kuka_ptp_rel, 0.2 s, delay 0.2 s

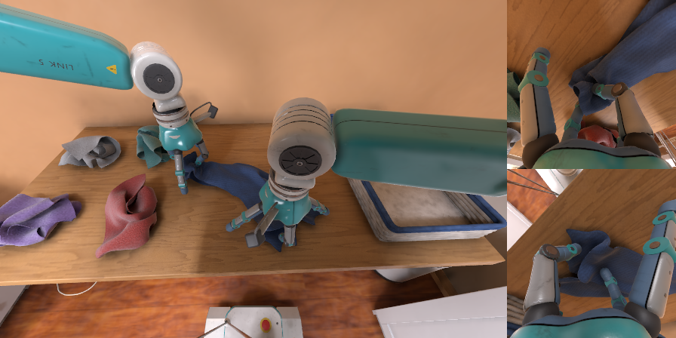R joints 40 19 -71 96 41 -88 69, 319 -50 14, 3 1 -100, 98 18 3, 43, tips 0 -28 123, 96 0 108, 0 28 123, -96 0 108. L joints 61 32 -84 79 -109 67 -27, 458 151 32, 1 -1 -100, 1 -100 1, 2, tips 0 10 122, 75 0 122, 0 -6 123, -75 0 122. Torso joints 632. Base. Head 0 48. Camera 154 0 354, 67 0 -74, 0 -100 0

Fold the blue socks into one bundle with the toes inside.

R: PTP_REL {A1 -0.02, A2 0.05, A3 0.00, A4 0.07, A5 0.00, A6 0.00, A7 0.01}
R: GRIP(10.4)
R: SET_thumb({thumb_x 0.0, thumb_y 6.1, thumb_z -2.4})
R: SET_middle({middle_x 0.0, middle_y -4.6, middle_z -2.5})
L: PTP_REL {A1 0.02, A2 -0.01, A3 0.00, A4 0.04, A5 -0.02, A6 0.03, A7 0.06}
L: GRIP(0.0)
